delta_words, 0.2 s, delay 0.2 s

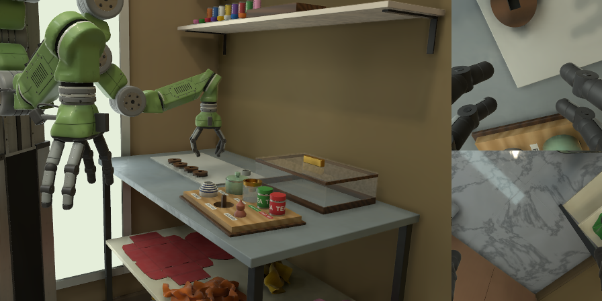R -248 220 735, 0 100 0, 19 0 98, 126, tips 18 -74 147, 18 74 147, -18 74 147, -18 -74 147. L -56 313 1548, 0 100 -1, 99 0 16, 57, tips 19 36 147, 18 -37 146, -18 -36 146, -18 37 146. Base. Camera 429, 1 19 98, 100 -3 0

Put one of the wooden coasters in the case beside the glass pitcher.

R tipaway 0 L left 45 down 2 away 96 tipaway 1 cw 6 open 1t500500500i500500500m500500500r500500500 B500500500
